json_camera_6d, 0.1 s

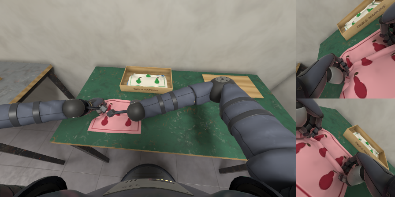R -74 88 619, -2 62 79, -12 -78 61, 17, tips 20 28 125, 21 60 126, 4 59 125, -13 53 122, -28 59 110. L -254 77 623, 2 62 78, -5 78 -62, 0, tips 20 -50 119, 21 -62 124, 5 -40 121, -13 -49 122, -28 -51 109. Base. Head 0 52. Camera 557, 0 -62 -79
{"right": {"position": [-0.074, 0.088, 0.619], "rotation": [-0.992, 0.081, -0.094, -0.122, -0.782, 0.611], "gripper": 0.017, "thumb": [0.020, 0.028, 0.125], "index": [0.021, 0.060, 0.126], "middle": [0.004, 0.059, 0.125], "ring": [-0.013, 0.053, 0.122], "little": [-0.028, 0.059, 0.110]}, "left": {"position": [-0.254, 0.077, 0.623], "rotation": [0.999, 0.025, -0.045, -0.047, 0.782, -0.621], "gripper": 0.000, "thumb": [0.020, -0.050, 0.119], "index": [0.021, -0.062, 0.124], "middle": [0.005, -0.040, 0.121], "ring": [-0.013, -0.049, 0.122], "little": [-0.028, -0.051, 0.109]}, "base": [0.000, 0.000, 0.000], "head": [0.001, 0.908]}

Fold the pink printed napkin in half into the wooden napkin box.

{"right": {"position": [-0.081, 0.089, 0.624], "rotation": [-0.993, 0.085, -0.088, -0.121, -0.783, 0.610], "gripper": 0.000, "thumb": [0.015, 0.031, 0.124], "index": [0.021, 0.054, 0.126], "middle": [0.004, 0.054, 0.125], "ring": [-0.013, 0.047, 0.121], "little": [-0.028, 0.053, 0.110]}, "left": {"position": [-0.265, 0.077, 0.625], "rotation": [0.999, 0.024, -0.045, -0.047, 0.782, -0.622], "gripper": 0.000, "thumb": [0.018, -0.063, 0.112], "index": [0.021, -0.051, 0.120], "middle": [0.005, -0.040, 0.121], "ring": [-0.013, -0.049, 0.122], "little": [-0.028, -0.051, 0.109]}, "base": [0.000, 0.000, 0.000], "head": [0.001, 0.908]}
